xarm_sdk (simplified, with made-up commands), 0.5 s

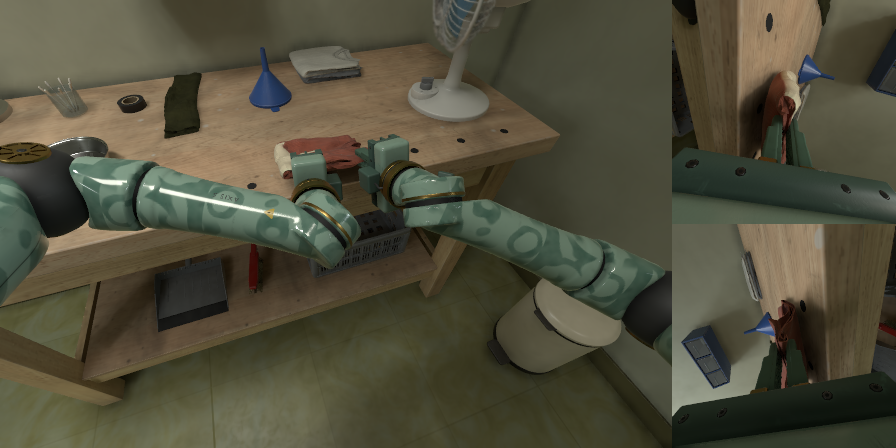R 629 -50 937, 87 36 -32, -29 -13 -95, 8. L 596 55 939, 93 18 -31, 30 7 95, 7. Base. Head 0 50. Camera 182 0 1278, 64 0 -77, 0 -100 0
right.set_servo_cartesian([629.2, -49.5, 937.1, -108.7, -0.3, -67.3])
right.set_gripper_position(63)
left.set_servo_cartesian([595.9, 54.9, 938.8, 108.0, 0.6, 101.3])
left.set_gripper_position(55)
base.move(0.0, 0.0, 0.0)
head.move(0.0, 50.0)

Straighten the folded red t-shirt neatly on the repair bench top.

right.set_servo_cartesian([668.5, -38.0, 992.8, -113.9, 0.0, -67.7])
right.set_gripper_position(0)
left.set_servo_cartesian([633.8, 68.1, 994.2, 113.3, 1.3, 101.4])
left.set_gripper_position(44)
base.move(-0.1, 0.0, 0.0)
